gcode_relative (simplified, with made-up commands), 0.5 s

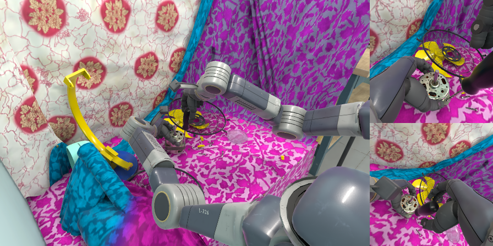R 609 -33 189, 14 7 -99, 89 -46 9, 46, tips 15 16 124, 23 78 125, 6 77 125, -10 40 66, -21 39 59. L 675 -16 61, -28 -58 -76, -90 43 0, 68, tips 15 -6 125, 23 -88 125, 6 -89 126, -11 -43 56, -22 -42 51. Camera 73 441 675, 61 -52 -59, -66 -75 -2

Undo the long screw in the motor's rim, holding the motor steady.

T1 G91 G1 X0.0 Y0.1 Z0.0 A0.0 B0.0 C0.0 S22.3
T1 M100 (thumb) 0.0 10.5 0.1
T1 M100 (index) 0.1 -9.9 -0.2
T1 M100 (middle) 0.0 -10.5 0.3
T2 G91 G1 X0.0 Y0.1 Z0.0 A0.0 B0.0 C0.0 S53.3
